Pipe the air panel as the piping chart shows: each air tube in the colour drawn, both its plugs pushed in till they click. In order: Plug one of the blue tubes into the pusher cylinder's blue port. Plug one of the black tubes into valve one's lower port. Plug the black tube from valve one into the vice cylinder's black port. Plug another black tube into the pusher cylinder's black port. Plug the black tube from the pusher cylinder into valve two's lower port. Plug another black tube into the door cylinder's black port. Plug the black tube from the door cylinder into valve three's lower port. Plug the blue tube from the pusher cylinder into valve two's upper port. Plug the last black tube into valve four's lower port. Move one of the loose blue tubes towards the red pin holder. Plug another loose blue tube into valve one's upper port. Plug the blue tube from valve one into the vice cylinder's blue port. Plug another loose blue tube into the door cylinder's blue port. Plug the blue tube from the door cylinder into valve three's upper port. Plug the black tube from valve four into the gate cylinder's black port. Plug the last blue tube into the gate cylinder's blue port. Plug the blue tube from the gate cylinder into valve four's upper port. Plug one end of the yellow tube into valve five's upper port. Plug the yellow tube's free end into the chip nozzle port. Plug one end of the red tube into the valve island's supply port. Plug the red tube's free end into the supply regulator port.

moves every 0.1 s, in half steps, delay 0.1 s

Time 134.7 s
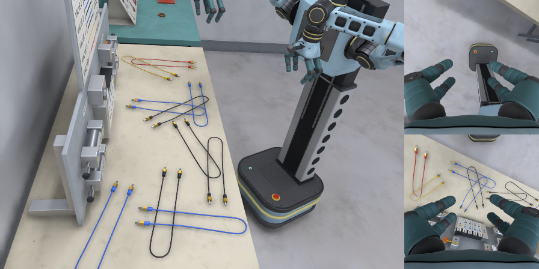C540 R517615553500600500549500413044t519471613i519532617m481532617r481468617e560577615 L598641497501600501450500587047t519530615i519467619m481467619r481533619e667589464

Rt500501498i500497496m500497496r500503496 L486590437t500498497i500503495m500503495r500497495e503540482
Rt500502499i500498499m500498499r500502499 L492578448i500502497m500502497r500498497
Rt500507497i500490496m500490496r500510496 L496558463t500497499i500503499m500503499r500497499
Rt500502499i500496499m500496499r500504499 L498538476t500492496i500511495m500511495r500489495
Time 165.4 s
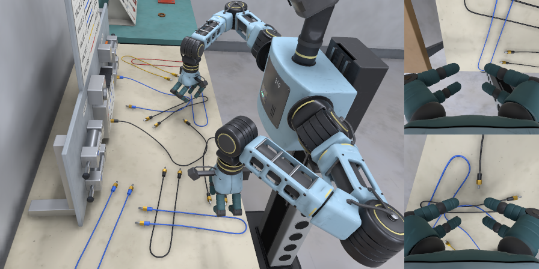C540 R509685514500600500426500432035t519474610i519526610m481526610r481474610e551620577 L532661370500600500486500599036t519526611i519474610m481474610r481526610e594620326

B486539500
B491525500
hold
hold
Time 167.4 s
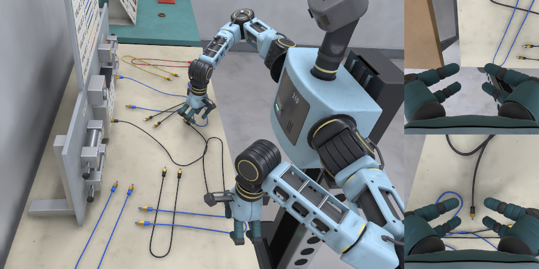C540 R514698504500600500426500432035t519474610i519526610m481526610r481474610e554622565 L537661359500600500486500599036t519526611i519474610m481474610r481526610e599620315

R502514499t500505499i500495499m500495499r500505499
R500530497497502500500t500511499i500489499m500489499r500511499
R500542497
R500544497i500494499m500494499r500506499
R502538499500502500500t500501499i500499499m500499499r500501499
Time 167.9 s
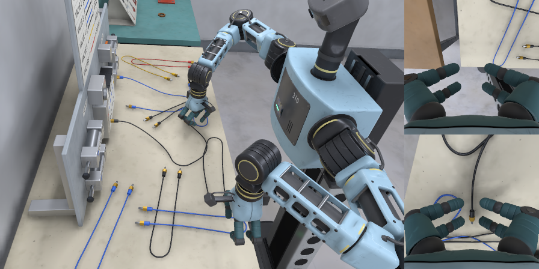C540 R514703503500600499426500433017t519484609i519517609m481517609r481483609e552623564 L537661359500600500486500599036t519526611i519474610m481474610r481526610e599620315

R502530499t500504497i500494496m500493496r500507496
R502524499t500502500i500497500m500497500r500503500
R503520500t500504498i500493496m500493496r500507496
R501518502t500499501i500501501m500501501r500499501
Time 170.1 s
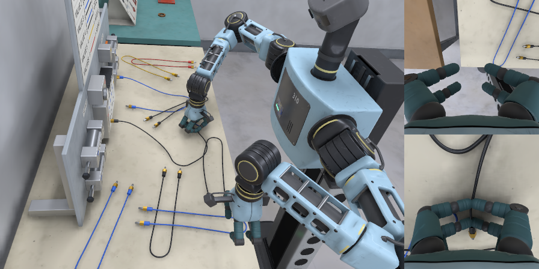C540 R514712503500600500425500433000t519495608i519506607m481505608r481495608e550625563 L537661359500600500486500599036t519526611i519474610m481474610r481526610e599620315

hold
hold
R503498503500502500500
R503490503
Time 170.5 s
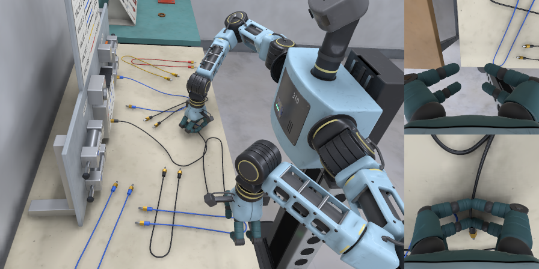C540 R514712503500600500425500433000t519495608i519506608m481505608r481495608e550625563 L537661359500600500486500599036t519526611i519474610m481474610r481526610e599620315

R503478503
R503450500
R499424496500498500500m500481480
R484404474501488502500e489474496 Le501500502
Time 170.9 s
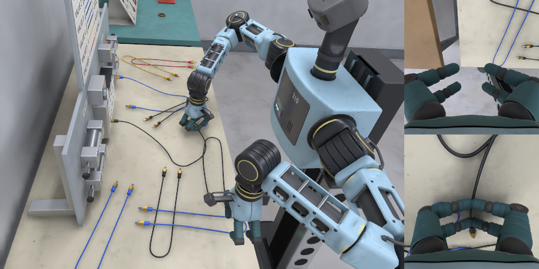C540 R514706503500600500425500434000t519495608i519506608m481505608r481495608e553623564 L537661359500600500486500599036t519526611i519474610m481474610r481526610e599620315

R466400451504474502500
R445422421505458503500
R430450400505446503500
R421476386504440505500
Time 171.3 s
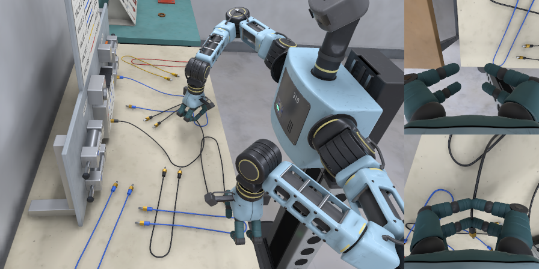C540 R508691494498600502437500423000t519495608i519506608m481505608r481495608e540618557 L537661359500600500486500599036t519526611i519474610m481474610r481526610e598620315

R419486380503438507500e390478398
R421490379502438509500e405484394
R421490379500438510500e418486389
R419492383500438510500
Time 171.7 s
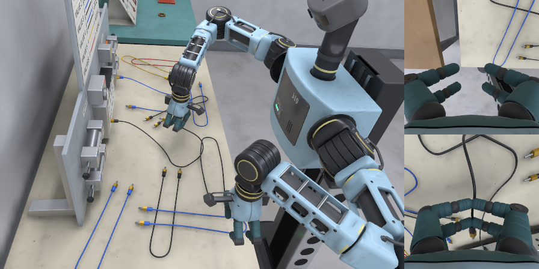C540 R493689474494600503469501405000t519495608i519506608m481505608r481495607e523615539 L537661359500600500486500599036t519526611i519474610m481474610r481526610e599620315

R416498385499440508500
R410518398499446508500
R407542416498456507500
R411558446498474507500
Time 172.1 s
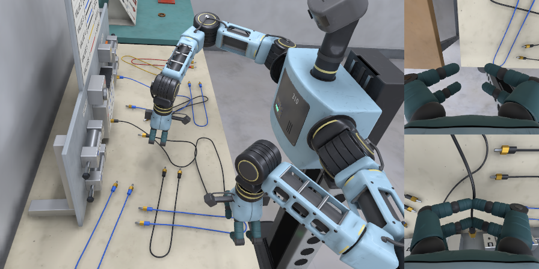C540 R478690455491600501503501400000t519495608i519506608m481505608r481495607e514617520 L537661359500600500486500599036t519526611i519474610m481474610r481526610e599620315

R418560471497488505500
R436544490
R453526499
R474510503e497502480
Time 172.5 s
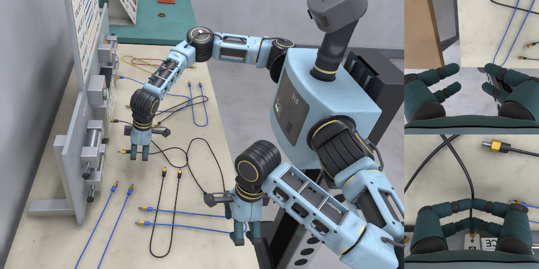C540 R465699449489599499511500401000t519495608i519506608m481505608r481495607e512624510 L537661359500600500486500599036t519526611i519474610m481474610r481526610e599620315

Re499498493
R498500501
hold
hold
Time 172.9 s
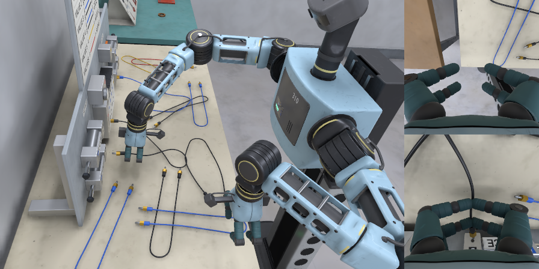C540 R462700448488599499511500401000t519495608i519506608m481505608r481495607e512624509 L538661359500600500486500599036t519526611i519474610m481474610r481526610e599620315

hold
hold
R501498504
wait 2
R501500502
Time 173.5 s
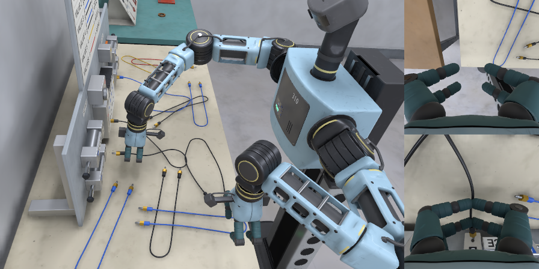C540 R462700449488599499511500401000t519495608i519506608m481505608r481495607e512624509 L537661359500600500486500599036t519526611i519474610m481474610r481526610e599620315

R501500502
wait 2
R494498502502502493500
R488496502502502486500
R486496501
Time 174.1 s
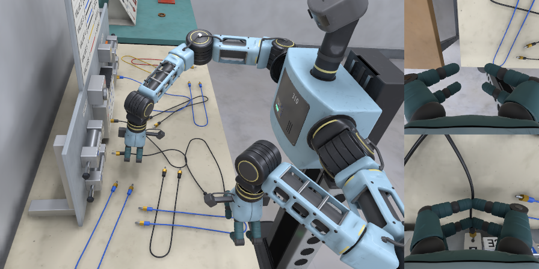C540 R461700449490600499510500401000t519495608i519506608m481505608r481495607e511624507 L537661359500600500486500599036t519526611i519474610m481474610r481526610e599620315

R487498500
R486498498
R484498500
R480498498
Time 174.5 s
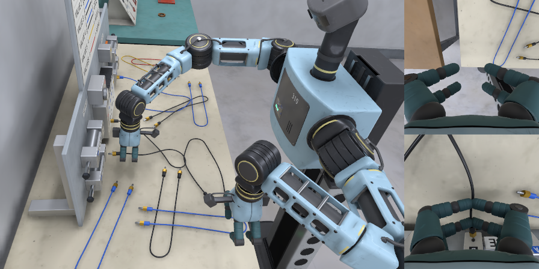C540 R459700448495600500510500400000t519495608i519506608m481505608r481495607e511625504 L537661359500600500486500599036t519526611i519474610m481474610r481526610e599620315

R482498497
R488498497
Rt500512489i500481482m500482482r500518483
Ri500481481r500518482
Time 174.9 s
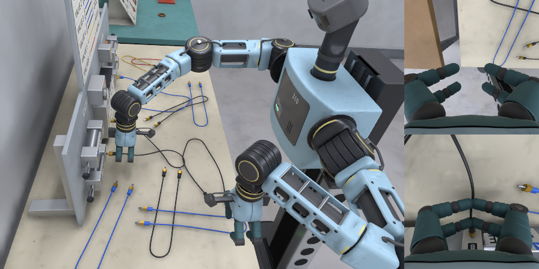C540 R456699447495600500510500401000t519495608i519506608m481505608r481495607e511626501 L538661359500600500486500599036t519526611i519474610m481474610r481526610e599620315

Rt500513488i500480480m500481480r500519481
hold
hold
hold
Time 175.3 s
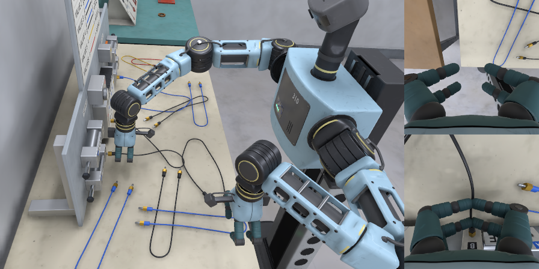C540 R456700447494600500510500401000t519495608i519506608m481505608r481495607e511626501 L537661359500600500486500599036t519526611i519474610m481474610r481526610e599620315

hold
R491498502500502500500
R483498501
R479498499499502498500
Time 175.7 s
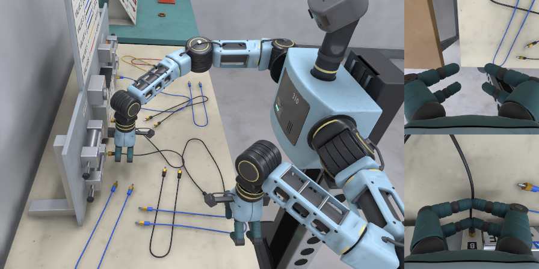C540 R455699447494600500510500400000t519495608i519506608m481505608r481495607e511627500 L538661359500600500486500599036t519526611i519474610m481474610r481526610e599620315

R479500499
R477500500
R480500501
hold
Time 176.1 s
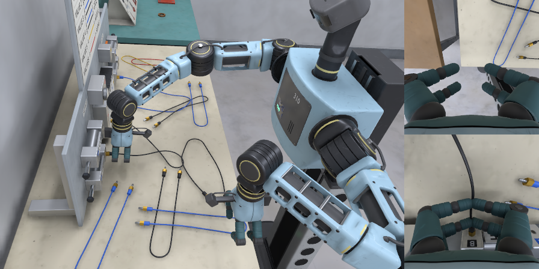C540 R454700447495600499509500400000t519495608i519506608m481505608r481495607e512628497 L538661359500600500486500599036t519526611i519474610m481474610r481526610e598620315

R484498503
R493500503
R501498504
R509498505
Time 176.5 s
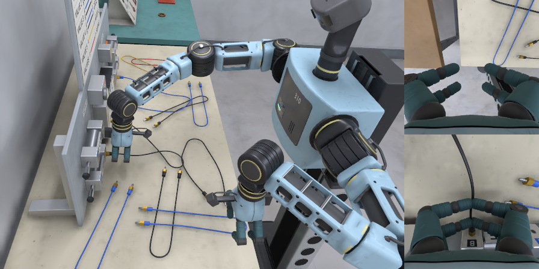C540 R454700447494600499509500400000t519495608i519506608m481505608r481495607e511628498 L538661359500600500486500599036t519526611i519474610m481474610r481526610e598620315

R517498505
hold
hold
Rt500512489i500481482m500482482r500517483
